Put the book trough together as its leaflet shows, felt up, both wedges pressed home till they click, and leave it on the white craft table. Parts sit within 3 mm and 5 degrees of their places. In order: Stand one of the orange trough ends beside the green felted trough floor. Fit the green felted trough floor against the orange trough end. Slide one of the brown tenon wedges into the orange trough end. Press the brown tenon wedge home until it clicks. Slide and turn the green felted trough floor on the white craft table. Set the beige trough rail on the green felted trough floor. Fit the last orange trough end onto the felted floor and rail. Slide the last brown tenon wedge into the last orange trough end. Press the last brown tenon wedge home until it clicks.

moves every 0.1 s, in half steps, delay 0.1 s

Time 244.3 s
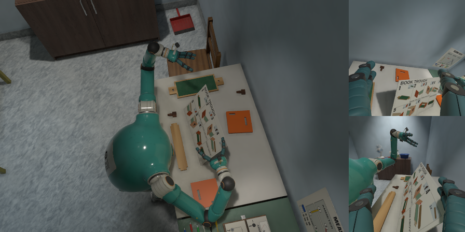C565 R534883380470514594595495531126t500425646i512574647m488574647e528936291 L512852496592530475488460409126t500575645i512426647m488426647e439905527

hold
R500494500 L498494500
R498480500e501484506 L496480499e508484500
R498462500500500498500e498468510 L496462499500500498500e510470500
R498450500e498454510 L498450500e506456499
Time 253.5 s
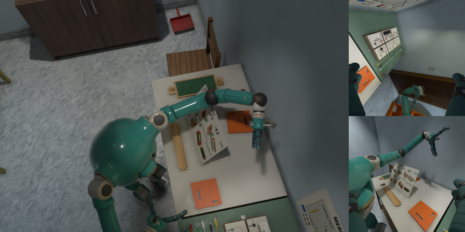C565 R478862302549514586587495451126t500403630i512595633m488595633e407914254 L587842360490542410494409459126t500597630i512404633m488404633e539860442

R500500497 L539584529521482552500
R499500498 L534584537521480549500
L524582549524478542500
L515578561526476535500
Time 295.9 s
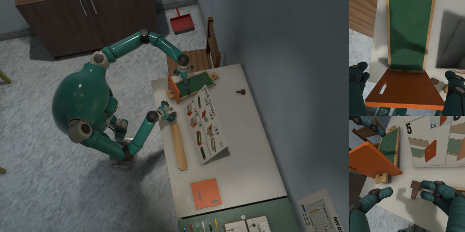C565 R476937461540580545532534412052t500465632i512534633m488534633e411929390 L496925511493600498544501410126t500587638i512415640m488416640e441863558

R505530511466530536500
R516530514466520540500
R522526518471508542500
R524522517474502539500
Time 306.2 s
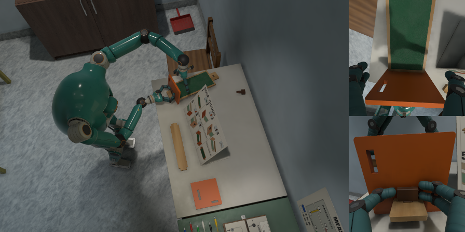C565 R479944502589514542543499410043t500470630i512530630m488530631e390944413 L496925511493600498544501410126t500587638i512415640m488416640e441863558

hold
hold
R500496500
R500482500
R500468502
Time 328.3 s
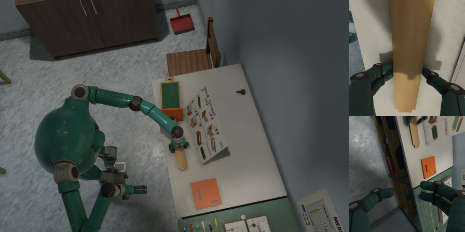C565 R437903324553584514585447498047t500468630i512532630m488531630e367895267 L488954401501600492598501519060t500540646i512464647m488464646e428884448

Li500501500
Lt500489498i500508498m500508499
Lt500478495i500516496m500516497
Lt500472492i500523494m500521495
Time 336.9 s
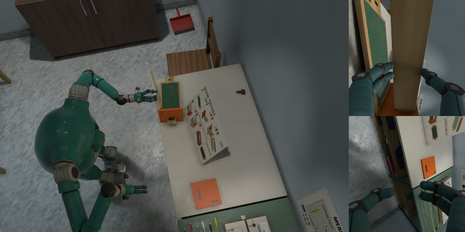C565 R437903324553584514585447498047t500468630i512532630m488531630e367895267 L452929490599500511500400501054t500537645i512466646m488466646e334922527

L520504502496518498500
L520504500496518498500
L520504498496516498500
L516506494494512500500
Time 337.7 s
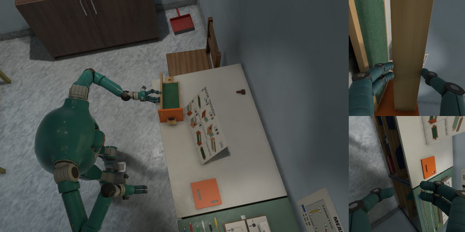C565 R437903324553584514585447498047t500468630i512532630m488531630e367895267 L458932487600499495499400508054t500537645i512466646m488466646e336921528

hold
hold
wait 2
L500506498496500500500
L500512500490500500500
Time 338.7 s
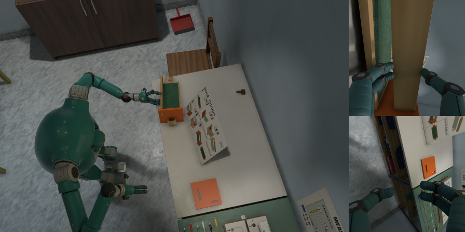C565 R437903324553584514585447498047t500468630i512532630m488531630e367895267 L458936488600498496499402519054t500537645i512466646m488466646e333927523

Lt500493499i500506499m500506499
Lt500500499i500499500m500499500
L500502502t500501499i500497500m500497500
Lt500501500i500496500m500496500
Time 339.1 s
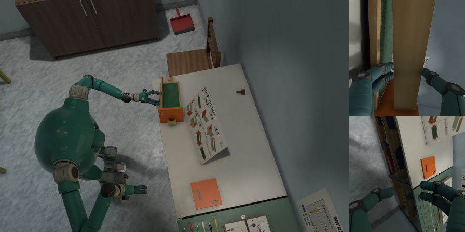C565 R437903323553584514585447498047t500468630i512532630m488531630e367895267 L458937488600497496498403523057t500540645i512466646m488465646e332929520

Lt500502500i500494500m500495500
Lt500504500i500491500m500495500
L500502500t500503500i500490500m500496500
Lt500501501i500489500
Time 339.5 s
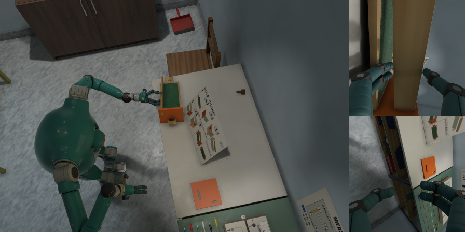C565 R437903323553584514585447498047t500468630i512532630m488531630e367895267 L458937488600497496498403523065t500543645i512464646m488460646e332929520

Li500488500
L498504500i500488500m500499501
L484502502i500488500
L468496502i500489500
L444478503
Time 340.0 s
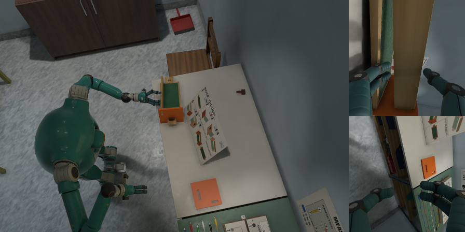C565 R437903324553584514585447498047t500468630i512532630m488531630e367895267 L456937488600497496499403523070t500543646i512455647m488458647e328928521

L428458505i500502500
L432456505i500506500
L448462503i500507500
L474478500
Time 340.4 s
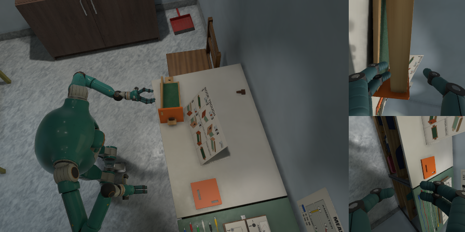C565 R437902324553584514585447498047t500468630i512532630m488531630e367895267 L442929489600497496499403523070t500543646i512455647m488458647e315920523

hold
hold
hold
hold
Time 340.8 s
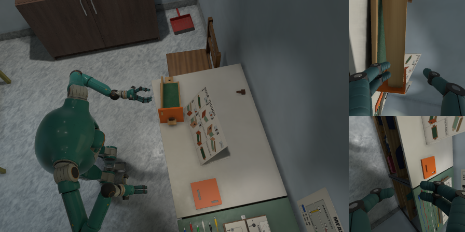C565 R437903324553584514585447498047t500468630i512532630m488531630e367895267 L440928489600497496498403523068t500543646i512458647m488458647e314919523

L500498486498508500500t500505500i500496500m500495500
L502494466494518500500t500513500i500487500m500487500
L503490440492534498500t500519500i500479500m500479500
L507486418490546496500t500525500i500475500m500480500
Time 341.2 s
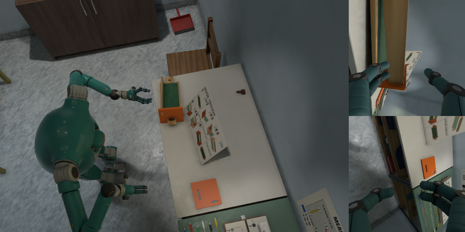C565 R437903324553584514585447498047t500468630i512532630m488531630e367895267 L440927483599497486500403526085t500551646i512450647m488450647e315920523

L507486404490552496500t500525497i500474496m500477497
L507486400492554498500t500526490i500474490m500473490
L503488396496556500500t500525485i500475486m500471486
L497488394502556502500m500479488
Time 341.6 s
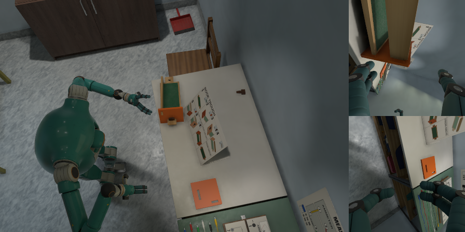C565 R437903324553584514585447498047t500468630i512532630m488531630e367895267 L441924465589493455508405530126t500579643i512421644m488424644e318929516

L491490396510552506500
L489492396514550508500t500505496i500496497
L487494396518550508500t500501498e617456547
L487496394522548508500e630452535
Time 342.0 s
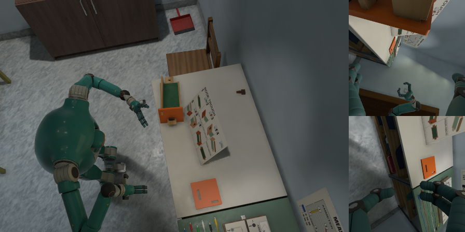C565 R437903324553584514585447498047t500468630i512532630m488531630e367895267 L439922438561501421523404517126t500597630i512404633m488404633e343925525

L493500402528542510500e646432528
L501506408536538510500e652428510
L509514414546532507500e648446480
L517522418554524505500e641468450
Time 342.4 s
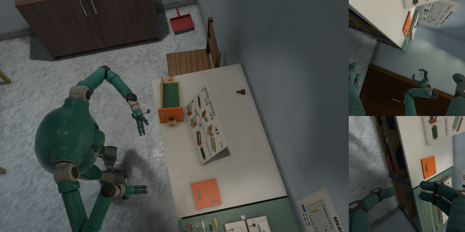C565 R437902324553584513585447498047t500468630i512532630m488531630e367895267 L437923416533525409530406486126t500597630i512404633m488403633e375912527

L523524424558520505500
L527520428558516503500
L531518434560508501500
L537514444560498497500
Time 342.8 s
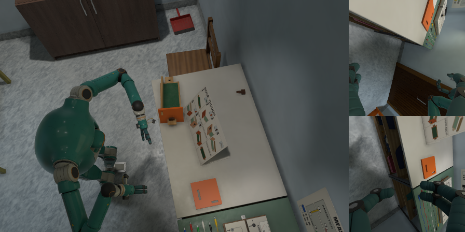C565 R437903324553584513585447498047t500468630i512532630m488531630e367895267 L443929400521562424529422444126t500597630i512404633m488403633e404907508

L546508458558488491500
L552506467558480487500
L556504469558476485500
L556504471556476485500
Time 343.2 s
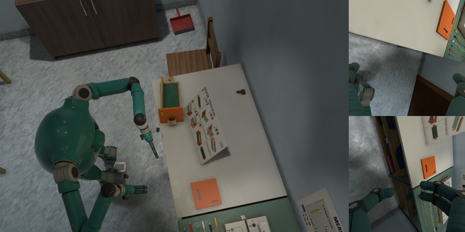C565 R437903324553584513585447498047t500468630i512532630m488531630e367895267 L452932393529584455532447421126t500597630i512404633m488403633e419899490

L554504471554478485500
L548504473550480485500
L536502482538484488500
L524502488524490492500
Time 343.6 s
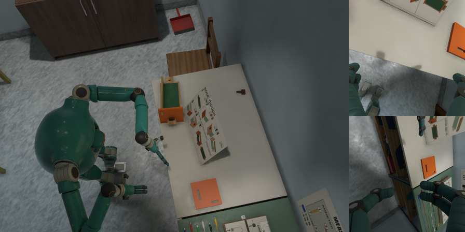C565 R437903323553584513585447498047t500468630i512532630m488531630e367895267 L464933388543590497542477412126t500597630i512404633m488403633e428888463

L512504494512494496500
hold
hold
hold
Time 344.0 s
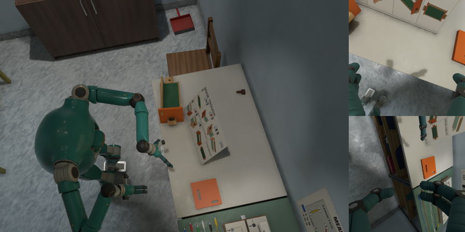C565 R437903324553584514585447498047t500468630i512532630m488531630e367895267 L468933386546588510546485413126t500597630i512404633m488403633e428885454

B503500498
B512500491
B525499480
L506504500 B538498471
B549497463
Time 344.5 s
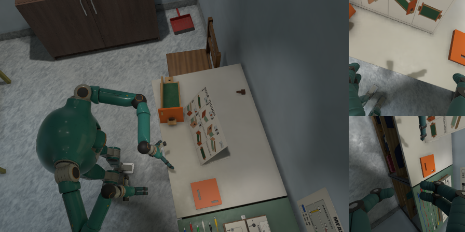C565 R439902320554583512584446496047t500468630i512532630m488531630e368895266 L471932382547588508544485411126t500597630i512404633m488403633e435885451

B556496457
B561495453
B561495452
B560495453
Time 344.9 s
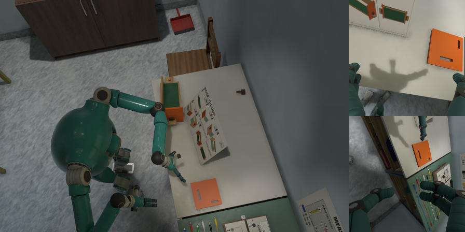C565 R452902304555584505583447485047t500468630i512532630m488531630e375895259 L492933362547588502532485407126t500597630i512404633m488403633e464885435

B555496457
B549496462
B539497470
B527498478
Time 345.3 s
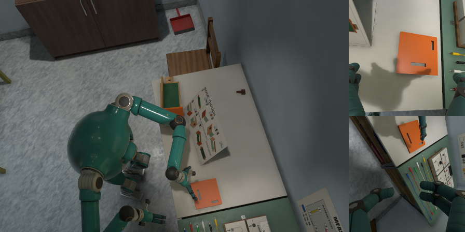C565 R464903284555584498580447473047t500468630i512532630m488531630e380895250 L512933335547588496519486403126t500597630i512404633m488403633e496885410

B514499488
hold
hold
hold
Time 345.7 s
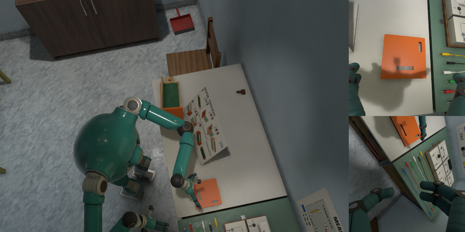C565 R465903280555584496579447470047t500468630i512532630m488531630e381895249 L515933329547588494515485402126t500597630i512404633m488403633e499885406

hold
hold
hold
hold
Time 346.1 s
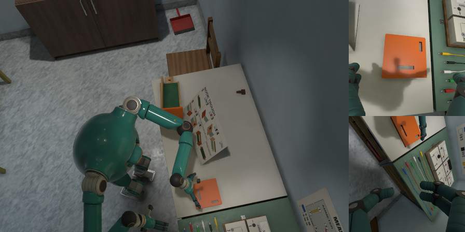C565 R465903280555584496579447471047t500468630i512532630m488531630e381895249 L515933329547588494515485402126t500597630i512404633m488403633e499885406

L508508499501500508500
L518518496502500518500
L530530494504500530500
L540540492505500538500
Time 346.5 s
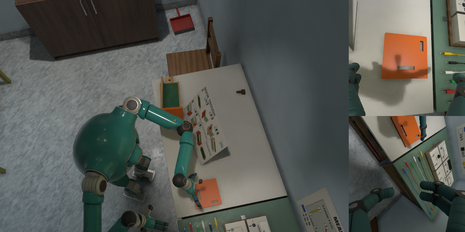C565 R465903280555584496579447471047t500468630i512532630m488531630e381895249 L517936329538592495517488402126t500597630i512404633m488403633e499886405

L542542492506500540500
L540540492505502538500
L535532492505500532500
L528526494504500522500
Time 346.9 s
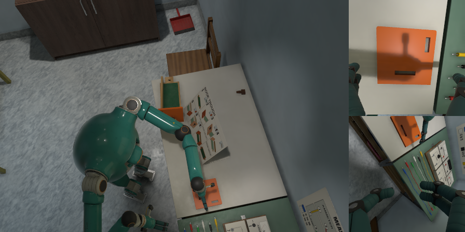C565 R465903280555584496579447471047t500468630i512532630m488531630e381895249 L525945327509600500518498402126t500597630i512404633m488403633e494887396

L516514497501500515500
L507506502
hold
hold
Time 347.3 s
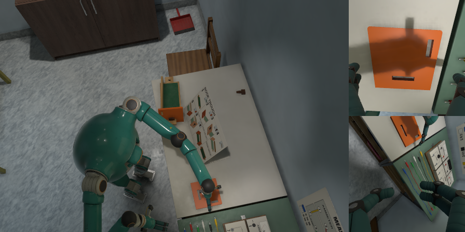C565 R465903280555584496579447471047t500468630i512532630m488531630e381895249 L527948327499600501519501402126t500597630i512404633m488403633e490885391

hold
hold
L499514504501500497500
L497526510
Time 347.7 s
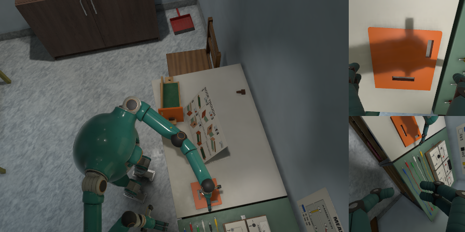C565 R465903280555584496579447471047t500468630i512532630m488531630e381895249 L528948327500600501519501402126t500597630i512404633m488403633e491885391

L497536510
L498540507499500498500
L499534503
L500524500
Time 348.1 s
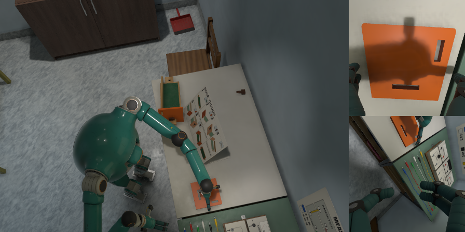C565 R465903280555584496579447471047t500468630i512532630m488531630e381895249 L527956329501600501519501402126t500597630i512404633m488403633e491891394

hold
L500504500
hold
Lt500494506i500509506m500508505
Lt500490508i500512508m500511507
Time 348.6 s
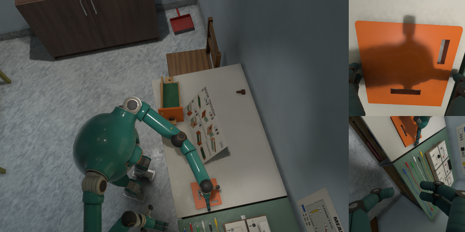C565 R465903280555584496579447471047t500468630i512532630m488531630e381895249 L527958329502600501519501402126t500596631i512405634m488405634e490891393

Lt500489509m500510507
Lt500488509i500511507m500510506
Lt500495503i500501500m500515509
Lt500492504i500508504m500509504
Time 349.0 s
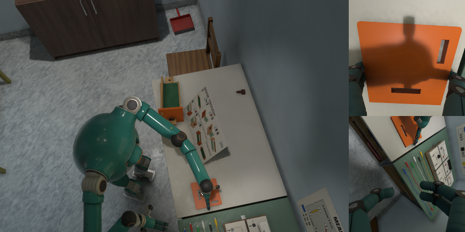C565 R465903280555584496579447471047t500468630i512532630m488531630e381895249 L527957329502600501519500402126t500589638i512412639m488412639e491891393

Lt500483507i500516507m500516507
Lt500474510i500522509m500522508
hold
Lt500475510i500522509
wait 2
Rt500498501i500502502m500502502
Rt500491509i500511510m500511510
